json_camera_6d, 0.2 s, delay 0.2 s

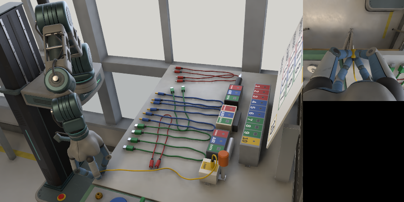R -180 229 1012, 21 81 55, 90 -38 21, 17, tips 0 -18 158, 18 0 158, 0 17 158, -18 0 158. Base. Camera 1634, -12 -80 -59
{"arm": {"position": [-0.180, 0.229, 1.012], "rotation": [-0.377, -0.446, 0.811, 0.901, -0.379, 0.210], "gripper": 0.017, "thumb": [0.000, -0.018, 0.158], "index": [0.018, 0.000, 0.158], "middle": [0.000, 0.017, 0.158], "ring": [-0.018, 0.000, 0.158]}, "base": [0.000, 0.000, 0.000]}

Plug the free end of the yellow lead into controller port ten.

{"arm": {"position": [-0.184, 0.232, 1.016], "rotation": [-0.305, -0.286, 0.909, 0.832, -0.544, 0.108], "gripper": 0.016, "thumb": [0.000, -0.017, 0.157], "index": [0.017, 0.000, 0.157], "middle": [0.000, 0.017, 0.157], "ring": [-0.018, 0.000, 0.158]}, "base": [0.000, 0.000, 0.000]}
